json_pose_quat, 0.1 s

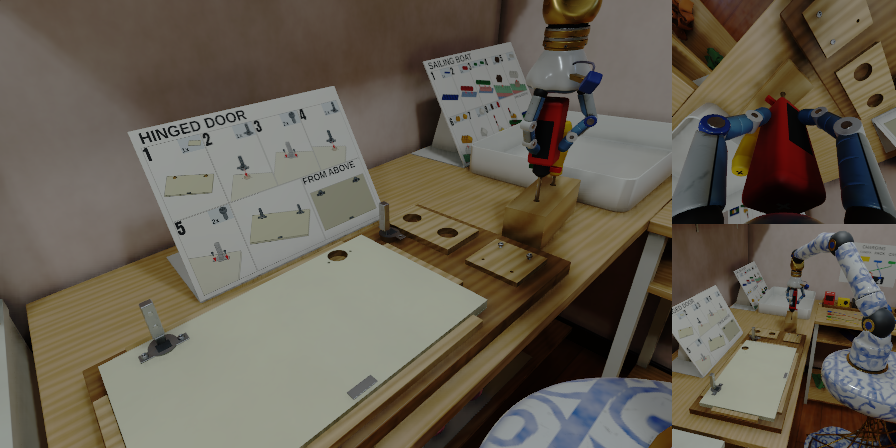R 421 -431 181, 2 -1 -100, 94 33 1, 41, tips 0 -25 145, 20 15 146, -31 18 146. Base. Camera 136 256 416, 69 -54 -48, -65 -76 -9
{"arm": {"position": [0.421, -0.431, 0.181], "rotation": [0.011, 0.578, 0.816, 0.000], "gripper": 0.041, "thumb": [0.000, -0.025, 0.145], "index": [0.020, 0.015, 0.146], "middle": [-0.031, 0.018, 0.146]}, "base": [0.000, 0.000, 0.000]}

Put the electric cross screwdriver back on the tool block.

{"arm": {"position": [0.421, -0.431, 0.163], "rotation": [0.012, 0.578, 0.816, 0.000], "gripper": 0.026, "thumb": [-0.002, -0.008, 0.137], "index": [-0.010, 0.008, 0.130], "middle": [0.011, -0.003, 0.119]}}
